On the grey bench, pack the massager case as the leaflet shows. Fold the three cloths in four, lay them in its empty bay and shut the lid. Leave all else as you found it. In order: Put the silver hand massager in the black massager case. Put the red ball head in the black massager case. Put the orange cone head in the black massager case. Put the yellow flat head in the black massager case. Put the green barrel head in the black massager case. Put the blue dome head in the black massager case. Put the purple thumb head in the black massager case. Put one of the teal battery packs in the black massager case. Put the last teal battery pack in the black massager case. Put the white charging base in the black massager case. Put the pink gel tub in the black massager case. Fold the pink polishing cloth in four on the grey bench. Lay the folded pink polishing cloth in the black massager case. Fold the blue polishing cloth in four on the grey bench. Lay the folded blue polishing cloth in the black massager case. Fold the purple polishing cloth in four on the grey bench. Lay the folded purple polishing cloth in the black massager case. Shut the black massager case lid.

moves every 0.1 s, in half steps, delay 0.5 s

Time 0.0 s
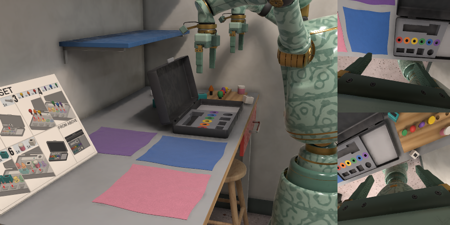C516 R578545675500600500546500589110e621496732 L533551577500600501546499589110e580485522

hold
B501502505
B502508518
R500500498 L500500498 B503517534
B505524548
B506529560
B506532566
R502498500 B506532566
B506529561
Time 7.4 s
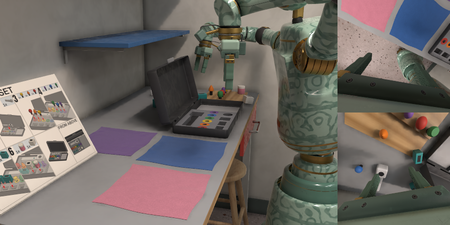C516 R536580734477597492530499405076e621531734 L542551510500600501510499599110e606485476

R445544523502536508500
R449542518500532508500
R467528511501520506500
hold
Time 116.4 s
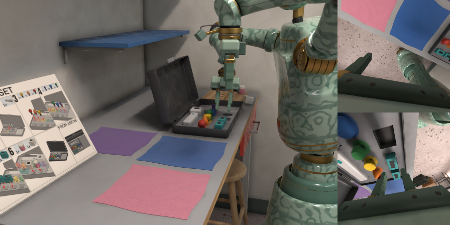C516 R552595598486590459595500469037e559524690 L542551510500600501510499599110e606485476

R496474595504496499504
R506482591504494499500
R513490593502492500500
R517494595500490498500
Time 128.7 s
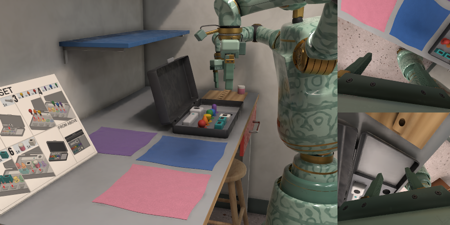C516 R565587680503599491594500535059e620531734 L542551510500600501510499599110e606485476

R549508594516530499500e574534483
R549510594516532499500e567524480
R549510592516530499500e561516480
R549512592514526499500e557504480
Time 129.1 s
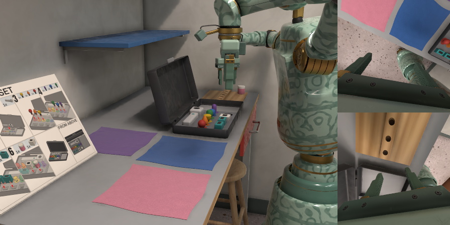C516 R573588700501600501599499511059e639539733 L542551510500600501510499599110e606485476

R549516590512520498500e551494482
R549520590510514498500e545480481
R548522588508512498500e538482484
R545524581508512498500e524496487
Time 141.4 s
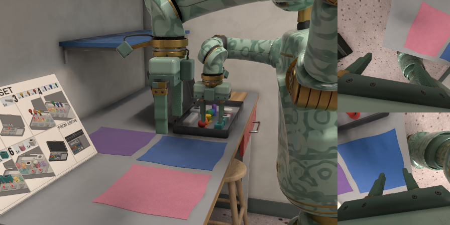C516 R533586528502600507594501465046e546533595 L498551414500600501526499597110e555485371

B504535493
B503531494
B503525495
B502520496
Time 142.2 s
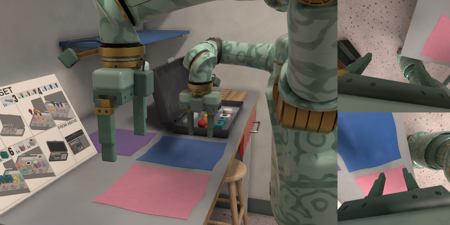C516 R522586499502600507592501461046e538533566 L481551387500600501530499595110e537485341

hold
hold
hold
hold
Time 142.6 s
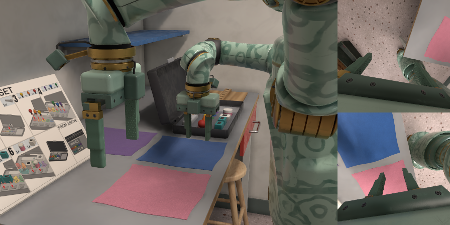C516 R520586496502600507592501460046e537533562 L479551384500600501531499595110e534485337

hold
L502500498
L503504493502500500500
L504510487506498499500
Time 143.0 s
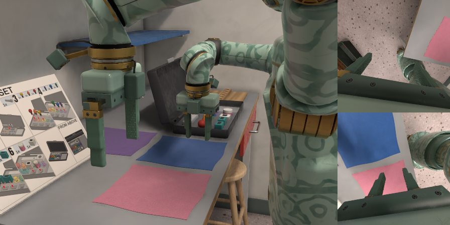C516 R520586496502600507592501460046e537533562 L479551384500600501531499595110e534485337

L504518481510498498500
L508526478512500500500
L510538480516500499500e511562455
L511548485518504496500e505578452
L512560498521508494500e497592456
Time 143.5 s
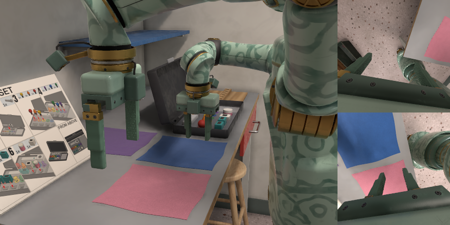C516 R520586496502600507592501460046e537533562 L480552383500600503530497595110e535487335

L514568518523514493500e490602461
L514572540524522495500e473610475
L515570564524530495500e457612488
L518568588522538498500e440612504
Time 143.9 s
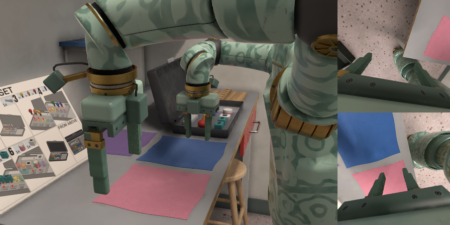C516 R520586496502600507592501460046e537532562 L481560378502599515531485594110e537500326

L521562606518546500500e425608521
L525548615515552505500e416590541
L531534624512560510500e404570560
L536528621507564513500e399550577
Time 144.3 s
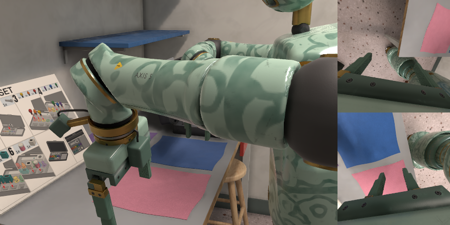C516 R520586496502600507592501460046e537533562 L484575387510594532544467583110e532524320

L539520613501566516500e399524587
L542514598496564521500e407500594
L540510578493560524500e420482591
L534508560489556525500e432472589
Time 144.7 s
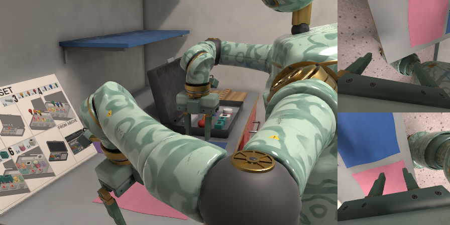C516 R520586496502600507592501460046e537533562 L490587411521591536573461556110e514544329

L527508546487552525500e444460587
L518508531487546525500e458454576
L512508520486538523500e468456565
L509506513488530521500e478462555
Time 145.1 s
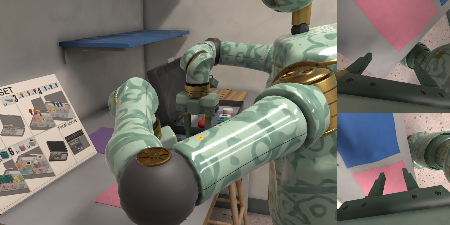C516 R520586496502600507592501460046e537532562 L498591433522595522596475514110e493546349

L505502507491522516500e486468542
L502500502494514509500e493478526
L500500500495508505500
L500500500
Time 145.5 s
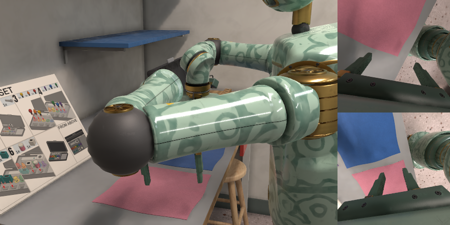C516 R520587496502600507592501460046e537533562 L503593441508599506598493481110e483537366

hold
hold
R505520493498498500500 L504512501500500500484
R507540486496494501500 L507526503500500500468
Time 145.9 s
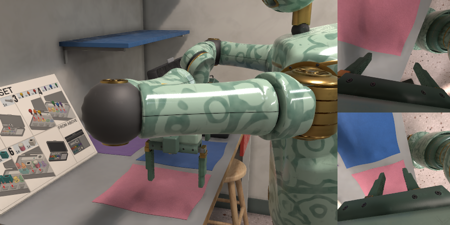C516 R520586496502600507592501460046e537533562 L503593442500600500595500469110e481531373

R509548486496494501500 L509532504
R507548486496494503500 L509530502502500500483
R507548484495494503500 L509532502
R509546484494494501500 L509532502500500500484
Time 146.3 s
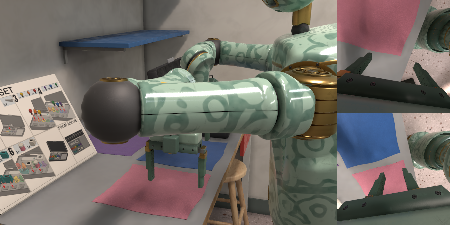C516 R521588495502600506592500461046e537534562 L504595442500600500595500469103e481532374

R509548486494494501500 L509532504
R509546486496494501500 L509530504
R506538489 L509530502
R502530491 L506528501
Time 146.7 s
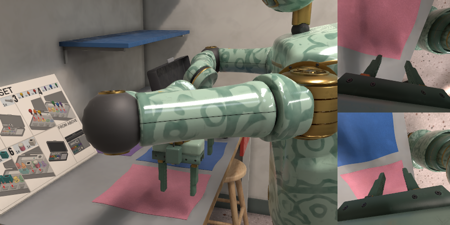C516 R522599492501600503594500465046e536541561 L505602442500600500595500469061e480538375

R503524495 L504522501
R502518498498500502500 L502518500
R500512500 L500514500
R500510500500500500500 L500510500
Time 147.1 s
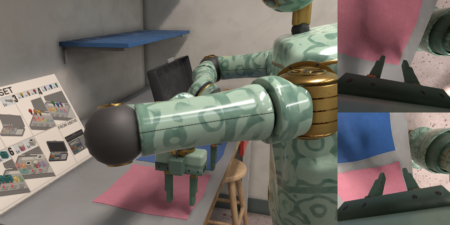C516 R523609489501600500595500469046e536548560 L507609443500600500595500469045e480543377

hold
R502500500
hold
hold
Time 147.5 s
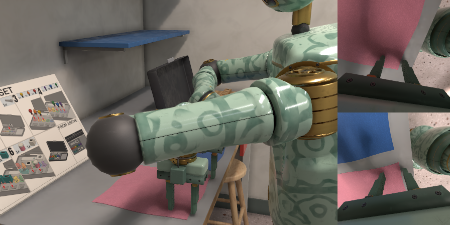C516 R524613488500600500595500469046e537551559 L507613443500600500595500469045e481546377

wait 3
R500500500500500500494 L500500500500500500496
R496500501500500500490 L498500500500500500491
R496500501 L496500501
R496500501500500500494 L496500501500500498495
R494500501 L494500501
R494500501500500500496 L494500501500500500495
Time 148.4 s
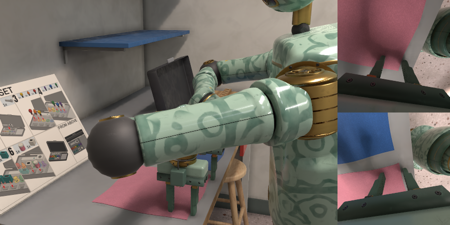C516 R524614488500600500595500469046e537551559 L507614443500600500595500469045e481547377

R495500503 L495502503
R496500503500500500496 L496500501500500500497
R494502501 L494500501
R494500501500500500496 L494502501500500500494
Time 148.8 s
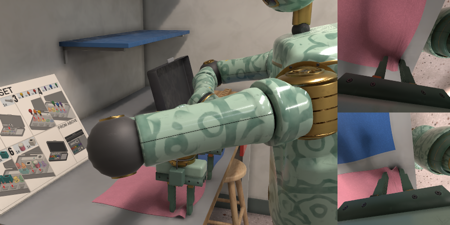C516 R523614489500600500595500469030e536551559 L507614444501600500595499469030e481547377

R494500501 L495502503
R496500501500500500495 L494500501500500500497
R494500501 L494500501
R495500503500500500494 L495502503500500502494
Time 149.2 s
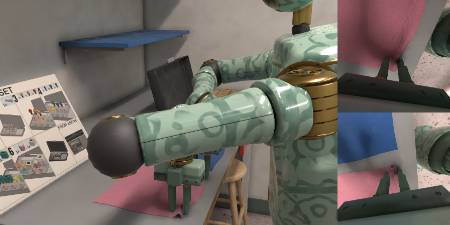C516 R522614489500600500595500469021e537551559 L506614444501600500595499469022e481547377

R493500504500500500494 L493502504500500502494
R493500504 L491500504
hold
R498500500 L496502501
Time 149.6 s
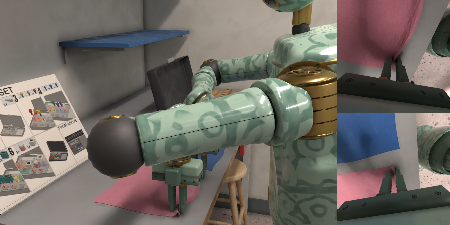C516 R520614489500600500595500469012e536550559 L504614444501600500595499469012e481546377

hold
hold
hold
hold
